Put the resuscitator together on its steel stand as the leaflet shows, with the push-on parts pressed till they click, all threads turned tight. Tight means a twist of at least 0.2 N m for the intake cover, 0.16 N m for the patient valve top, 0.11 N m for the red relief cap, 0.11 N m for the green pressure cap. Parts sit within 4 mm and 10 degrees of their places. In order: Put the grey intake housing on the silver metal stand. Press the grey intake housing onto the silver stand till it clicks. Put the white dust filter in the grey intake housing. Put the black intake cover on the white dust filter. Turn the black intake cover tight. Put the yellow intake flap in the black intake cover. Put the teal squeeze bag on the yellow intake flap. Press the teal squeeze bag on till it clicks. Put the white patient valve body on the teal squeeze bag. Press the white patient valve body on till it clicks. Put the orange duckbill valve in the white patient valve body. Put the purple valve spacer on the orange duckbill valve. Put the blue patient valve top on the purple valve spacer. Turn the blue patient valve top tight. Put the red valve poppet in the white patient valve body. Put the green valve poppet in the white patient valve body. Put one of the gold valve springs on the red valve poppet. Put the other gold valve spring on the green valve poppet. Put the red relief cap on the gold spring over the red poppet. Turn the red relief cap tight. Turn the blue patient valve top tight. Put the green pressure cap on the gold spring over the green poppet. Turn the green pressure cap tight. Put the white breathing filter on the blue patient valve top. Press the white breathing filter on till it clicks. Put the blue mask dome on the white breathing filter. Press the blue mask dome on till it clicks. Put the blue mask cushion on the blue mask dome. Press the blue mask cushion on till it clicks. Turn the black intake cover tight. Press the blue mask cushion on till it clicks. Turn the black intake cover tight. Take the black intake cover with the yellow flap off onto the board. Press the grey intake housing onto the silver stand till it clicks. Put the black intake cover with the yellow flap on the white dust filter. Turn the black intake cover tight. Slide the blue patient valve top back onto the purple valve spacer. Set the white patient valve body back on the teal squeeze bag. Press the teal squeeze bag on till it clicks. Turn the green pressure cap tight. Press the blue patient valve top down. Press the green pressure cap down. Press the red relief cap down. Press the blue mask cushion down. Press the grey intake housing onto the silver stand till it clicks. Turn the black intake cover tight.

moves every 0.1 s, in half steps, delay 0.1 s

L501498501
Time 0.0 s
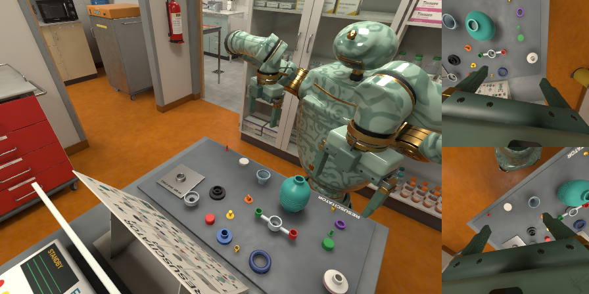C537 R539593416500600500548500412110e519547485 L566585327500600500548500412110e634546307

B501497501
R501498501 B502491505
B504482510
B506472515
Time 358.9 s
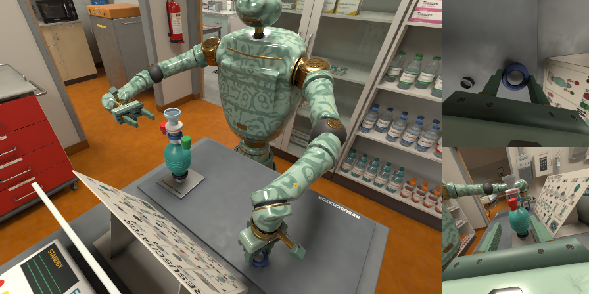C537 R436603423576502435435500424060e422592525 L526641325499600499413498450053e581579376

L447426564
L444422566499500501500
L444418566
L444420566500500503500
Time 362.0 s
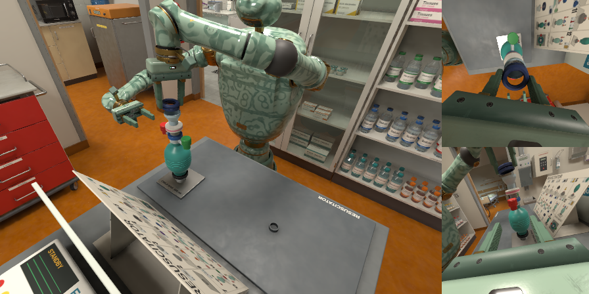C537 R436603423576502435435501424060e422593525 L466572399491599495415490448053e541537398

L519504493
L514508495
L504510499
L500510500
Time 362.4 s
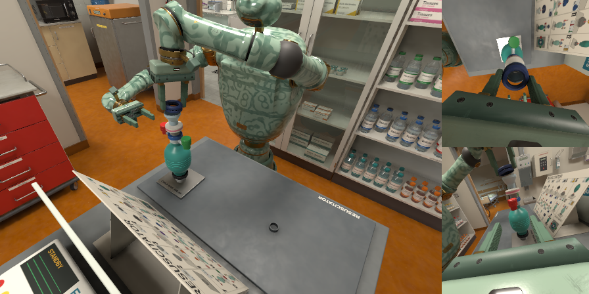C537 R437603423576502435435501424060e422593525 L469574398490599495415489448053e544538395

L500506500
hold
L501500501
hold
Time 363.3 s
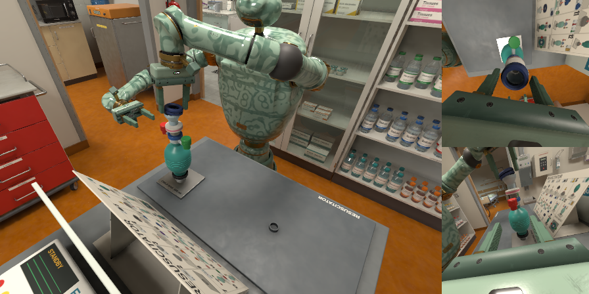C537 R436603423576502435435501424060e422593525 L469576398491599495415489448064e544539395

L493502496
L494502497502500496500
L496502498503500494500
L499500501504500493500
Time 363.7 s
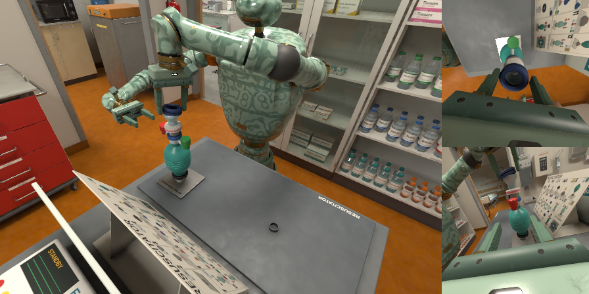C537 R437603423576502435435501424060e422593525 L467576397493600495415491448064e541540397

L504500502506500492500
L506496503506500489500
L504488502
L501480501
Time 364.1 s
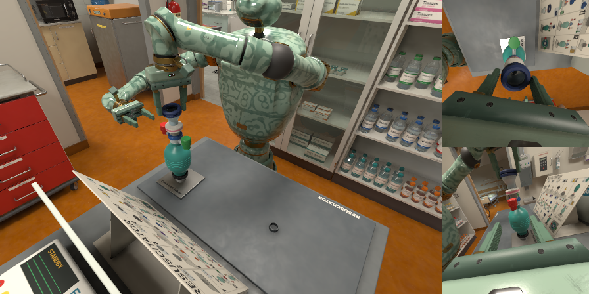C537 R437603423576502435435501424060e422593525 L468576397499600499415499448064e538539400

L501476501500500500500
L501476501
L501484501
hold
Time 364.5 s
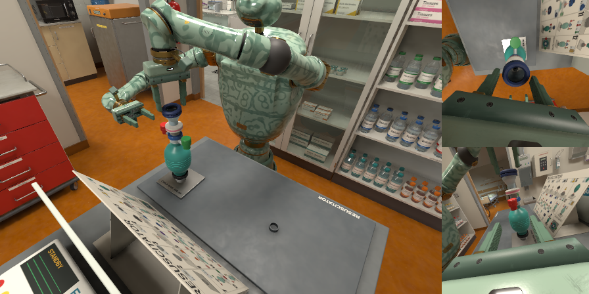C537 R436603423576502435435501424060e422593525 L468572397499600499414499448064e538537401

hold
hold
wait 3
L501498501500500500515
hold
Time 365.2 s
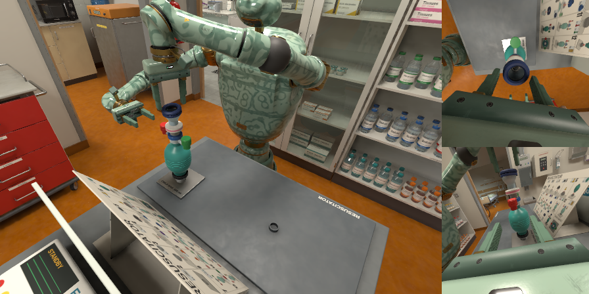C537 R436603423576502435435501424060e422593525 L468571398499600499414499448064e538537401

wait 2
L500500500
hold
L501500499500482500500
L501498499500452500500
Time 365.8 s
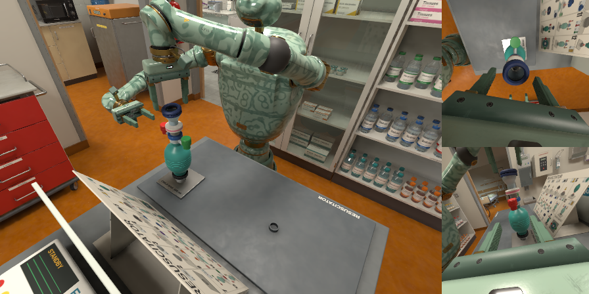C537 R436603423576502435435501424060e422593525 L468572397500600500417499444079e538536402

L501498499500430500500
L501498501500422500500
L501510501500436500500e503506494
L501528501500466500500e502528482
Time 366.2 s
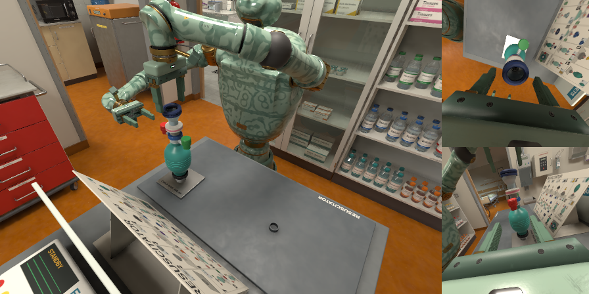C537 R436603423576502435435500424060e422593525 L468572397500600499454499411079e538534402

L501534499e505526482
L500520500
hold
hold
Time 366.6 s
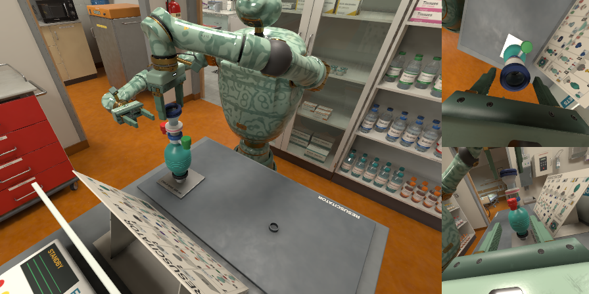C537 R436603423576502435435501424060e422593525 L467577397500600499457499409079e538538400

hold
hold
hold
hold
L501498501501500501486
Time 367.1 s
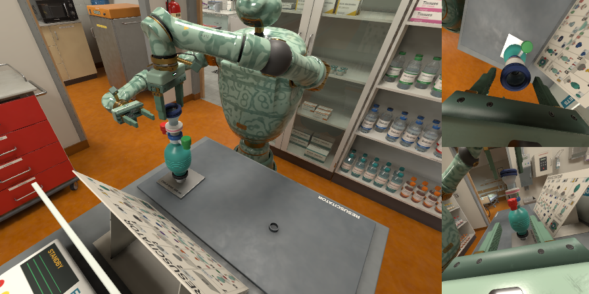C537 R436603423576502435435501424060e422593525 L468577397500600500457500410079e538538400

hold
hold
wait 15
L501500501500500500495
hold
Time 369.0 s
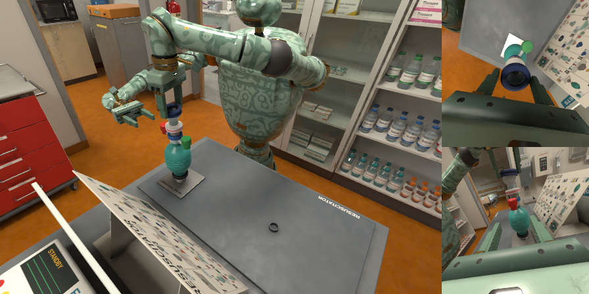C537 R436603423576502435435501424060e422593525 L468577397499600500457500410065e539538400

hold
hold
hold
L501498501
hold
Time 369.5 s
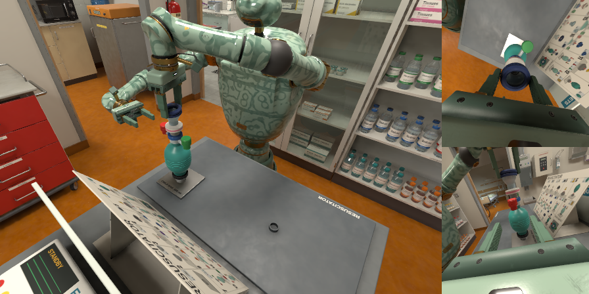C537 R436603423576502435435501424060e422593525 L468577397499600500457500410060e539538400

hold
hold
L501498501499500501505
hold
hold
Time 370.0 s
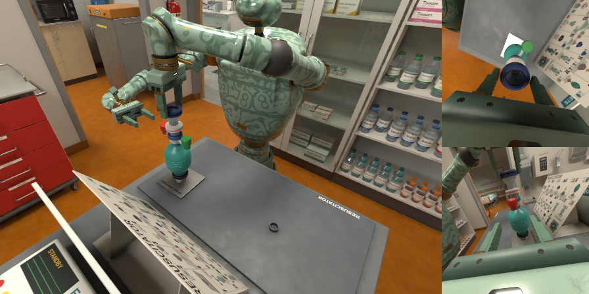C537 R436603423576502435435501424060e422593525 L468577397499600500457499410065e539538399

hold
L501494501
L501484501
L501476501
L501472501
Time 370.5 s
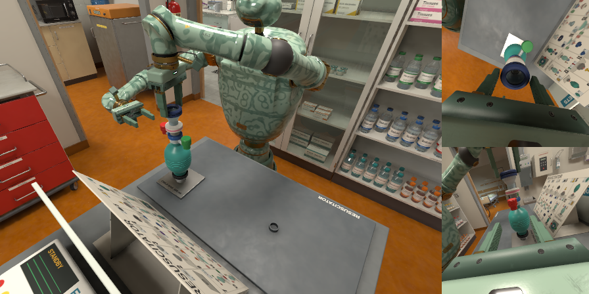C537 R436603423576502435435501424060e422593525 L468575398499600500457499410065e539536401

L501478499
L500488500
hold
hold
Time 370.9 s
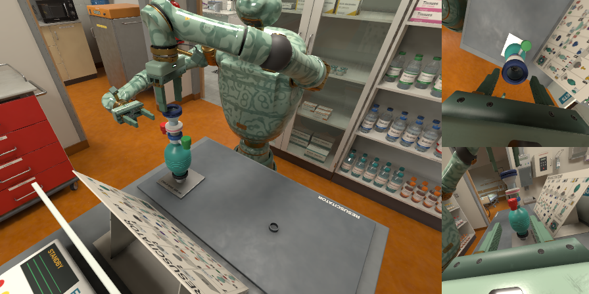C537 R436603423576502435435501424060e422593525 L468571397499600500457499410065e538535402

hold
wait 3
L503500500500500500472
hold
hold
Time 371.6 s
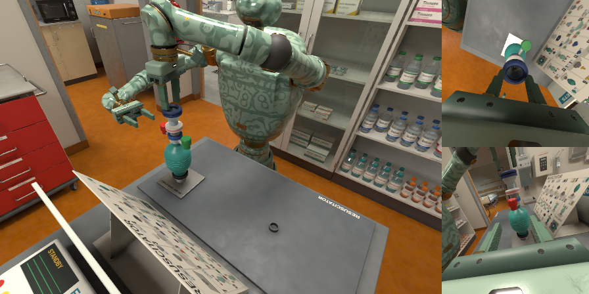C537 R436603423576502435435501424060e422593525 L468571397499600500457499410037e538535402

hold
L501502501
L501508501500500497500
L501512501
L501512501
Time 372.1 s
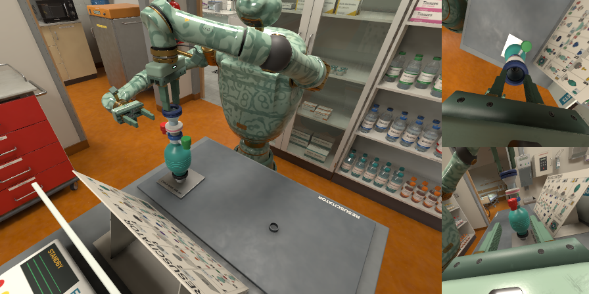C537 R436603423576502435435501424060e422593525 L468573397500600500457500410037e538536402

L501508501
hold
hold
hold
L499510499
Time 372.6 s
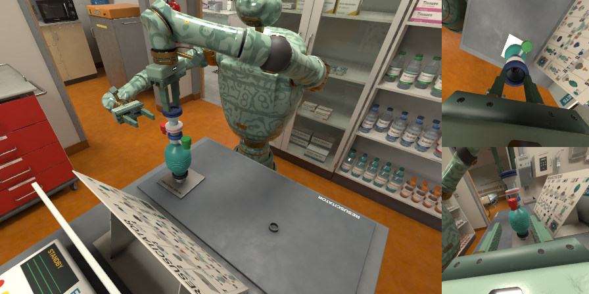C537 R436603423576502435435500424060e422593525 L468573398500600500457500410037e538536401

L500516497501500499500
L499522499
L497528497
L497528497
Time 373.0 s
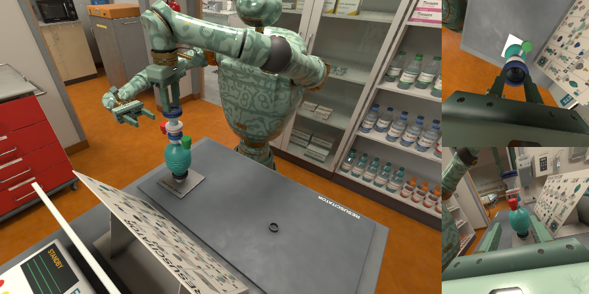C537 R437603423576502435435500424060e422593525 L468573397500600500457500410037e538537401

hold
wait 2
L499522499
L499514499
L500508500
